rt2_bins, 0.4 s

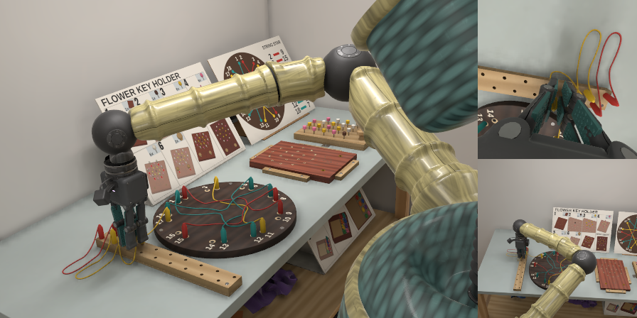R 761 -193 52, -1 0 -100, 99 -10 -1, 11. Camera -7 452 618, 55 -74 -39, -82 -57 -6

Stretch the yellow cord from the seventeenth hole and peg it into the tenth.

0 127 127 184 128 128 128 255
